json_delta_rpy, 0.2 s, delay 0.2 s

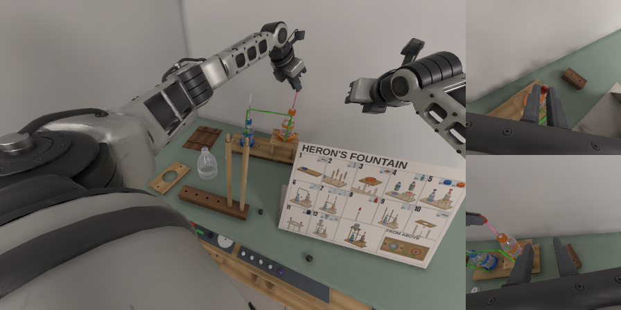R 669 127 361, 71 42 -56, 51 -86 0, 31. L 701 329 337, 60 -22 -76, -35 -94 0, 11. Base. Head 45 43. Camera 98 58 573, 51 51 -69, 71 -71 0

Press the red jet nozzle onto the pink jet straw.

{"left": {"position": {"x": -0.4, "y": -0.6, "z": 0.0}, "rotation": {"roll": 0.1, "pitch": 0.1, "yaw": 0.3}, "grip": 0.00}}
